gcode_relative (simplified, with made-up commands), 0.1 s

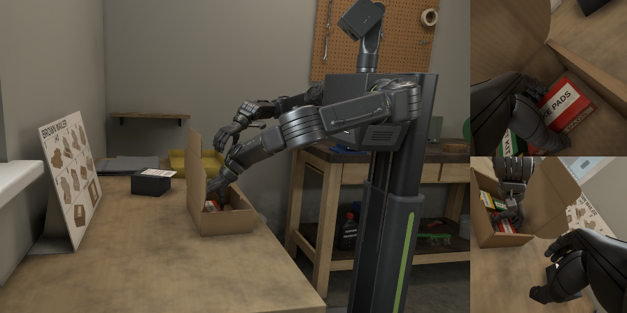R 459 -205 966, 27 7 -96, 72 64 25, 48, tips 12 9 104, 18 70 106, 3 70 105, -11 70 102, -23 72 92. L 543 -3 820, 0 0 -100, -100 -2 0, 64, tips 13 -1 104, 18 -78 105, 3 -77 105, -10 -78 102, -23 -79 90. Base. Camera 700 1028 1221, -21 -95 -21, -98 21 5

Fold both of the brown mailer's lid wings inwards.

T1 G91 G1 X16.3 Y10.0 Z10.1 A1.6 B2.6 C-3.5 S41.0
T1 M100 (thumb) 0.5 3.7 -0.5
T1 M100 (index) 0.0 -1.7 -0.5
T1 M100 (ring) 0.0 -1.2 0.0
T1 M100 (little) 0.0 -1.4 0.0
T2 G91 G1 X-1.5 Y3.9 Z14.7 A0.0 B0.0 C0.0 S63.7
